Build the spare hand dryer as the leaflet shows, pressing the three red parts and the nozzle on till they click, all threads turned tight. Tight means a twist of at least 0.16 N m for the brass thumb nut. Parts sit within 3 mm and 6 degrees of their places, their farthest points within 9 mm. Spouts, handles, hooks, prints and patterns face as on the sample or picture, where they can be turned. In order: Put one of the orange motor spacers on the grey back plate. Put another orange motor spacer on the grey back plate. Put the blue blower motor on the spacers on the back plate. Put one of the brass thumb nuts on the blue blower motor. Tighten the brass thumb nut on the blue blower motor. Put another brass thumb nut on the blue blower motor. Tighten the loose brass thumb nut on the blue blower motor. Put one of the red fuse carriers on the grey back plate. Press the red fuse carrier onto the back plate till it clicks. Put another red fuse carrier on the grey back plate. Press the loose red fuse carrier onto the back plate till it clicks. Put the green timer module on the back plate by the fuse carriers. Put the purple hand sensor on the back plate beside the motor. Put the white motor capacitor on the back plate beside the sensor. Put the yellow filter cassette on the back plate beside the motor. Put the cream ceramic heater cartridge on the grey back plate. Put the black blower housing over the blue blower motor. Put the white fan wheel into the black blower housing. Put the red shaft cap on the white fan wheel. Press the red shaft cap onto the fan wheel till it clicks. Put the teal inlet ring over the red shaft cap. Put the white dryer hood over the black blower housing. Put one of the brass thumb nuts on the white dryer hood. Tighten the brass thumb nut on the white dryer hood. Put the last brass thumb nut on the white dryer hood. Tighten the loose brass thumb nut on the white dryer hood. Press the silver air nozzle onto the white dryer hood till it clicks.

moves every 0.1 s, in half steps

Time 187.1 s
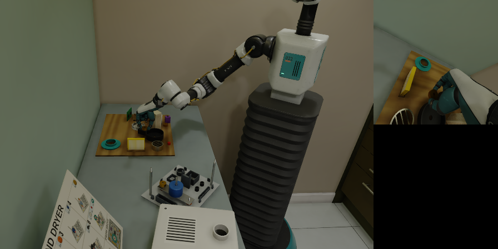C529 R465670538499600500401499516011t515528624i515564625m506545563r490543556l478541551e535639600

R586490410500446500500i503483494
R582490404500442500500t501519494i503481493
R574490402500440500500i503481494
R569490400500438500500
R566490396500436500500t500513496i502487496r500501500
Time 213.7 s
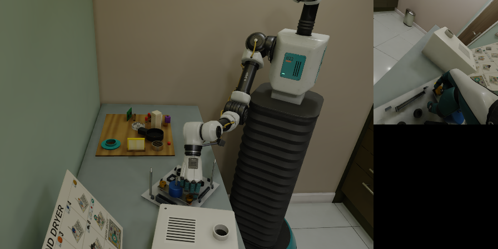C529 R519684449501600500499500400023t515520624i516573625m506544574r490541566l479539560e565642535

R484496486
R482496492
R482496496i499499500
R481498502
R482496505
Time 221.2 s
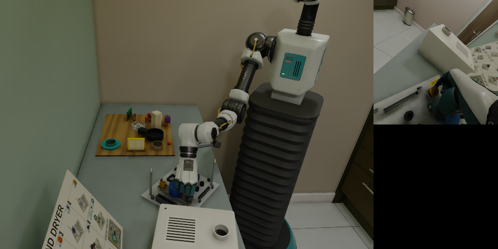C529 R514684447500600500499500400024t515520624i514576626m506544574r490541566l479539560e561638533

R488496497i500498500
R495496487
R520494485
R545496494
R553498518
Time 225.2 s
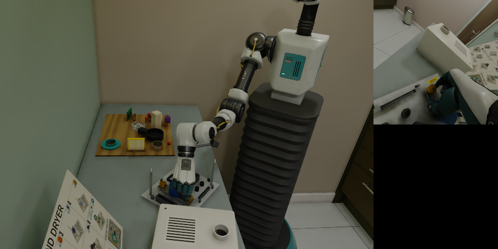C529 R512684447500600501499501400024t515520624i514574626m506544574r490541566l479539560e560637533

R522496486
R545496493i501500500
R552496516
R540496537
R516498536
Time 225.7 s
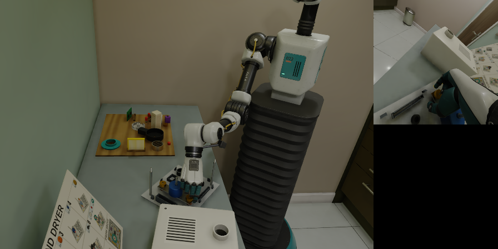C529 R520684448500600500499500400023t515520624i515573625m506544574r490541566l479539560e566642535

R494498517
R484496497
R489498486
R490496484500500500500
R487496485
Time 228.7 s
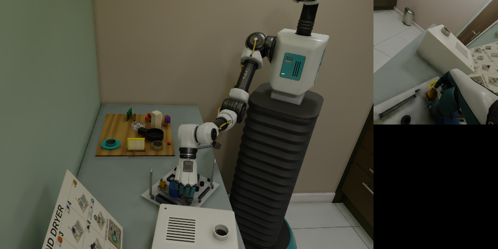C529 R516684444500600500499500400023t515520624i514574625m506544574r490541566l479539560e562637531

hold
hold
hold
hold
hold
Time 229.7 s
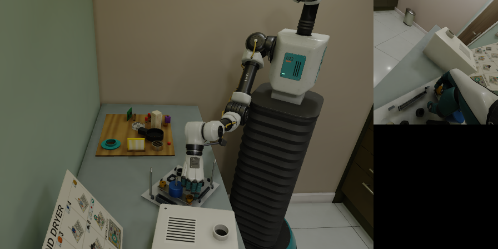C529 R520684450500600500499500400023t515520624i515574625m506544574r490541566l479539560e566643537

R489498486i500499500
R488496483i500501500
R483496483i499504500
R479496488i498506500
R475496493i497508501
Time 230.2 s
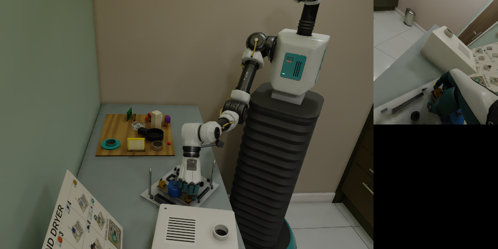C529 R517684447500600500499500400022t515520624i516571625m506544574r490541566l479539560e563639533

R478496499i498505501
R481496502
R487496499
R497496488i500498500
R510494483i500497499
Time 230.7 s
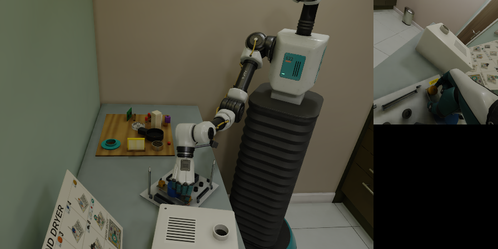C529 R512684446500600500499500400024t515520624i514577626m506544574r490541566l479539560e560637532

R524496487i501497499
R522498495
hold
hold
hold
hold
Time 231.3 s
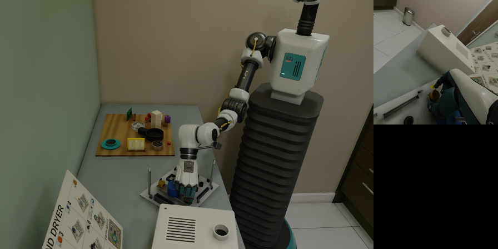C529 R515684444500600500499500400023t515520624i515574625m506544574r490541566l479539560e562637531

hold
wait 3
R497496501
R493496501
R493496501499500502500
hold
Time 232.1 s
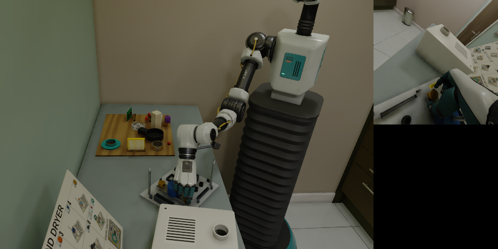C529 R514684444500600500499500400023t515520624i515574625m506544574r490541566l479539560e561636531

hold
hold
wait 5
R502498501500466500500t500502500i500499500
R499498502500436500500t501508499i501493499m500500498r500500499l500500499
R497494501500444500500t500503500i500498500m499500500r500499500l500500499
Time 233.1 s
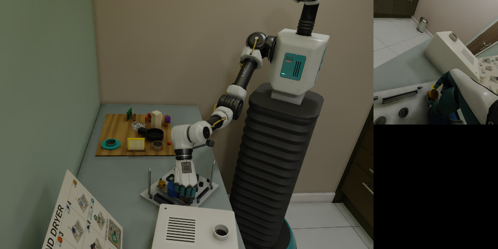C529 R513684444499600500525500403017t515524624i516570625m506544573r490541565l479539559e556632529

Rt501509499i501491499m500500498r500500498l500500498
Rt499497501i499502501m500500501r500500501l500500501
R504494502498500499500
R504494502i499504501
Rt500497500
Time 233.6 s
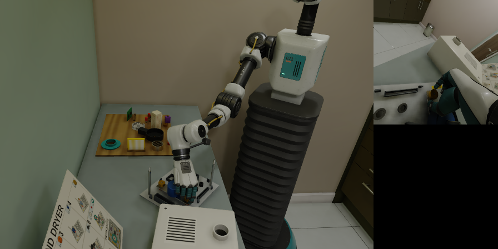C529 R513684444500600499530499405020t515522625i515572626m506544574r490540566l478539560e554629528

hold
hold
Rt500507500i500494500
R502496501502500501500t500506500
Rt500506500i500493500
Rt500505500
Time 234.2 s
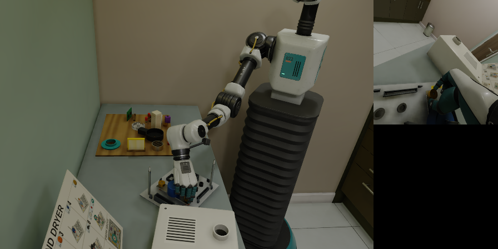C529 R513684444500600500530500405012t515528625i515567626m506544574r490541566l478539560e553628527

Rt500505500i500498500
Rt500506498i501490497
Rt502520493i504476492m500500498r500500497l501500498
R504498502t504532486i507464484m500500497l501500497
Rt505536483i507462481m500500497r500500497
Rt505537483i507462480m500500497r500500497l501500497
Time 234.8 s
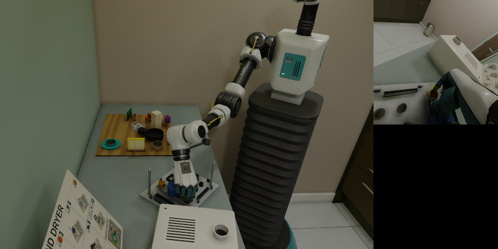C529 R513684444500600500530500405008t513531624i515564626m506544571r490540563l479539557e554629527

Rt507536483m500500497r500500497
Rt506533485i506464483m500500497r500500497l501500498
R504496502500504500500t505526490i504471488m500500497r500500497l500500498
R504496502500516500500t505518494i503479493m500500497l500500498
R504496502500530500500t504512496i501484495m500500497r500501497l500500498
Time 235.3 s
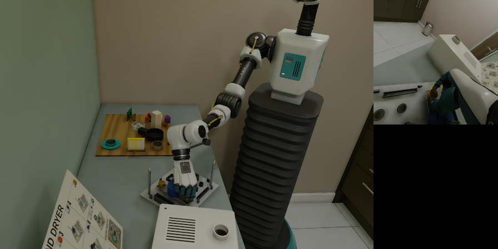C529 R513684444500600500526500403008t514531624i518565626m506544567r490540559l479539554e554630528

R505496503500538500500t504514496i500482494m500500497l500501498
R505496503499540502500t504517495i501479493m500500497r500501498
R504496502499540502500t506524492i503474490m500501498r499501498
R504496502500540500500t508530488i505468486l500501499
R504496502500540500500t509533486i507466484r499501499
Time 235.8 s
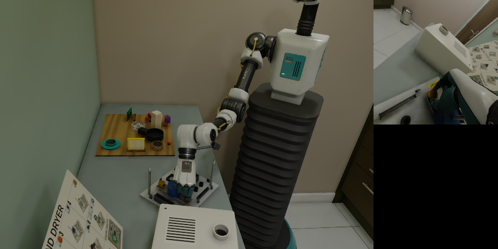C529 R513684444500600499494499400009t512531624i515564626m507544563r490542556l479540552e561637531

R505496503500542500500t510533485i507466483r500502499l500501499
R506496501500542500500t510532486i507467484
R507496499502540501500t510531487i506468485l500501500
R507496499502530501500
R509496500500520500500t511529488i506470487
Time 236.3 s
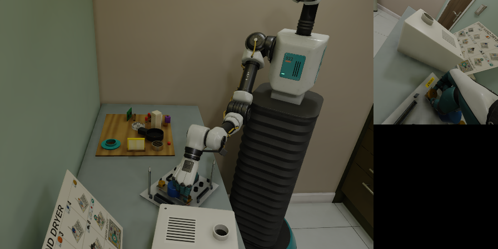C529 R513684444499600500462500407008t511531624i516563625m507545563r490543556l478542551e568639531

R509496500500516500500t511527489i504472488
R507496499500514500500t511526490i504473489
R507496499500514500500t512525491i504474490
R509496500500514500500t512524491
R510496498500524500500
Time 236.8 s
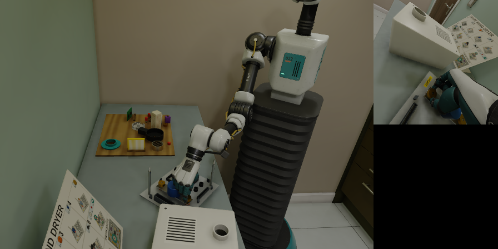C529 R512684444499600500451500413008t512531624i520564626m507545563r490543556l478542551e570640531

R511496496501534498500t511523491
R511496496499538497500
R509496495498536499500t512523491
R508496497500524500500
R508496497500512500500t513524491
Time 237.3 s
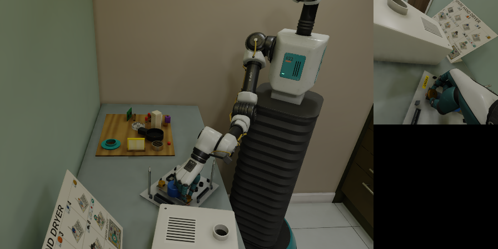C529 R513684444500600500429500429008t513531624i521563626m507545563r490543556l478542551e574639529

hold
Rt514524491
hold
R508496497500498500500t508512497i498485495
R511496496501494498500t499500500i500499500
R511498496501474498500t500498500i501502500
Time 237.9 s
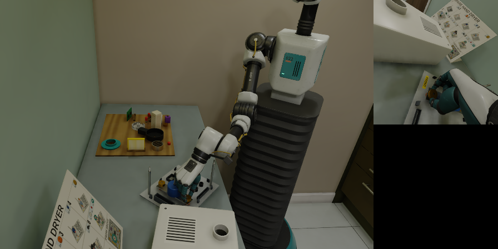C529 R513684444500600500429500429009t513530624i520564626m507545563r490543556l478542551e574639529

R507498499501442498500t500496500i501504500
R504498500500418500500t502491500i500508500m500499503r500499502l500499501
R499496502500408500500i497508499m500499506r500496504l501498505
R499494502498406499500t502495500i497505499r500499505l500499503
R500494500498406499500t501499500i496501499m500500506r500499503l501499506
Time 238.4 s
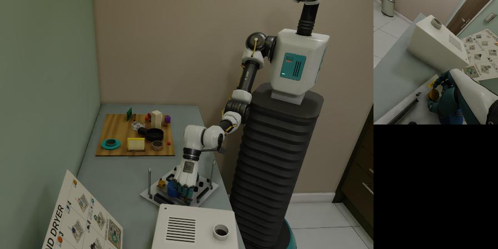C529 R514684444500600501485501401022t514521624i519573626m507544568r490541559l478540554e563637531

R503492499498424499500i496499500m500500506r500501504l501499504
R503492499498458499500
Rr500501503l500500502
Rr500500502l500500501
hold
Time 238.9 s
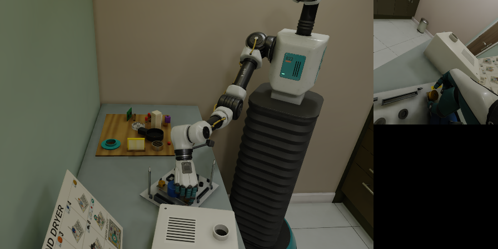C529 R514684444500600500520500402021t514521624i515572626m507543574r490542564l478540559e556632529

Rr500499501
Rr500499501
R500496500
Rr500499501
R501496503
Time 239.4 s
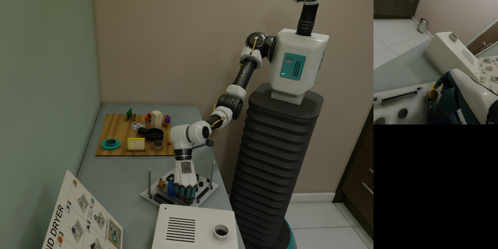C529 R514684444500600500519500402021t514521624i515572626m507543574r490540566l478539559e556632528

hold
hold
hold
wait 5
R503496499500484500500
R502496501500470500500
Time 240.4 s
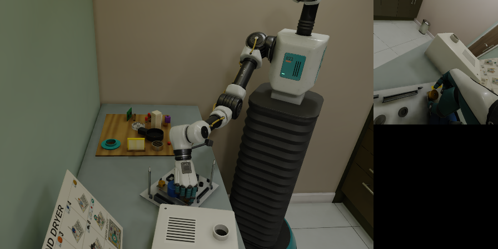C529 R514684444500600500526500403021t514521624i515572626m507543574r490540566l479539559e555631528

R500496500500476500500
R504498502500490500500
hold
R504494502
hold
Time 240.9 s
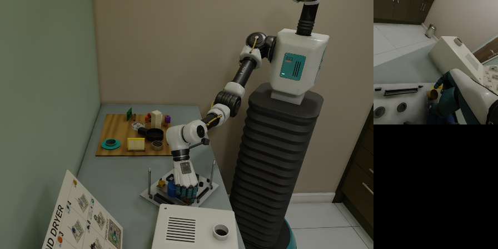C529 R513684444500600500533500406021t514521624i515572626m507543574r490540566l479539559e553627526

hold
Rt501505500i500494500
Rt501503500i500495500
Rt502515497i502484496m500500498r500501498l500500499
Rt500504500i500494500m500500501r500501500l500500501
Ri499502501r500500501
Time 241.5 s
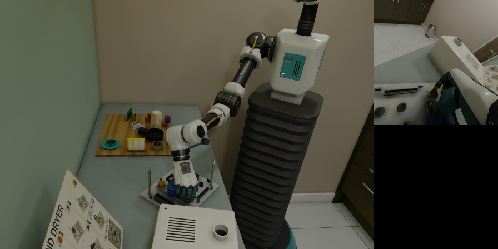C529 R513684444500600500533500406011t516528624i516565625m507543573r490541565l478539559e553627526

Rt500509498i501489497m499500500r499500500l501500500
Rt502524491i504475489m500500497r500500497l501500497
R502498501t504534484i507465482
Rt504533485m500500497r500500497
Rt504535485i507466483m500500497r500500497l501500498
Rt503534485m500500497l501500498
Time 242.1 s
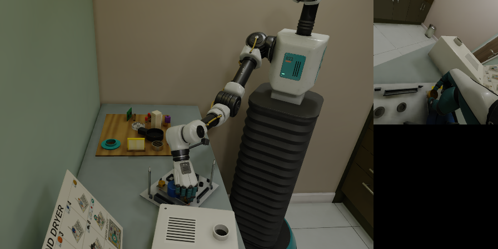C529 R513684444500600500533500406008t516530623i515563625m506544570r490540562l479539556e553627526

Rm500500497r500500497l500500498
Rm500500497r500500497l500500498
R504496502
Rm500500497r500501497l500501498
hold
hold
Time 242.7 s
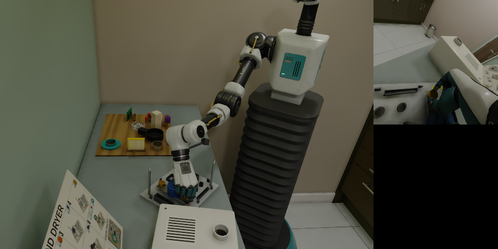C529 R513684444500600500533500406008t516530623i515563625m507544565r490541557l479540553e553627526

R504496502500510500500m500501498r499501499l500501499
R504496502500522500500
R504496502499530502500
R504496502499530502500r500502499l500501499
R504496502500530500500
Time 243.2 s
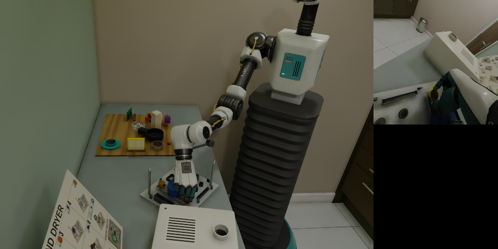C529 R514684444500600500516500401008t513530623i515563625m507545563r490542556l478542551e557633529

R501496503500530500500
R502496501502530501500t509534484
R502496501501530503500
R501494503499530502500
R499494502500530500500t512535484
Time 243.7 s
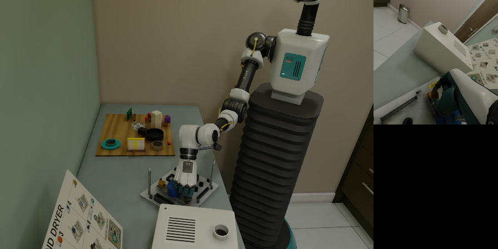C529 R514684444500600500491500400008t509531623i516562625m507545563r490543556l478542551e562637531

R499496502500524500500
R499496502502516501500t515534484
R501494503501512503500
R501496503501512503500
R501496503500512500500
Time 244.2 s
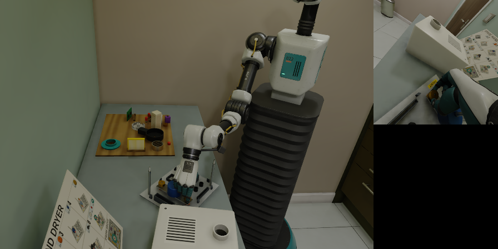C529 R514684444500600500476500403008t509531623i517562625m507545563r490543556l478542551e565638531

R501494503500510500500t516535483
hold
hold
hold
R501496503t512527489i503474489
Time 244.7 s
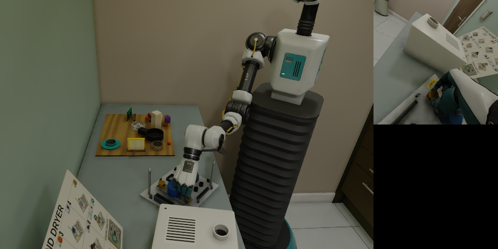C529 R514684444500600500472500404008t510531623i517562625m507545563r490543556l478542551e566639531

R501498503t505510498i501491498
Rt499499500i499501500
R506492501t498496500i496503500
R504474502t499495500i498504500
R502452501t503492500i498507499m500499505r500498504l501498503
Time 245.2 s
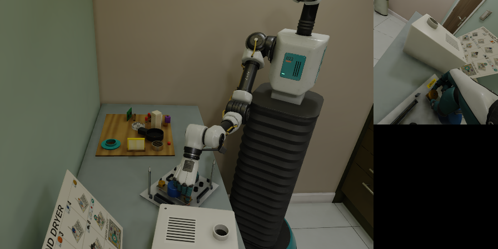C529 R514683444500600500472500404013t510527623i517567626m507545563r490543556l478542551e566639531

R502428501t504494501i498507500m500498507r500499503l501497504
R503414504500502500500t504497501i498503500m500498508r500498507l500499504
R496404514500514500500m500500506r500500504l500499502
R486410531500526500500i500498500m500501504r500499503l500500502
R468444558502540501500t501501500m500500502r500500502
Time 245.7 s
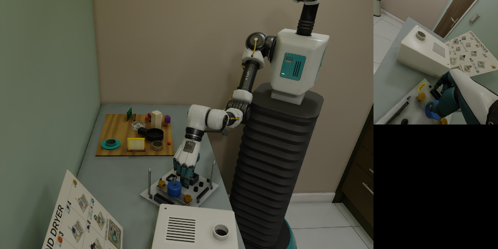C529 R512663446500600499464499407020t514522624i515572625m507543573r490541562l478540556e566637530

R455484583502548501500m499500502r500500502l500500502
R447516594502552501500r500500502
R448522593500554500500r500500502l501500502
R450526589500556500500m500501500
R452524588500556500500r500499501
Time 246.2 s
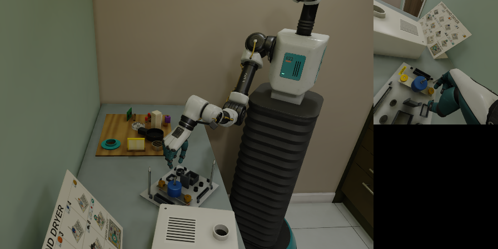C529 R500665468500600500427500431019t515523624i515571625m506543574r490541565l479540558e564646542

R452526588502554501500l500500501
R454524584502550501500
R457522577502542501500
R461518570500532500500
R468514558499524502500
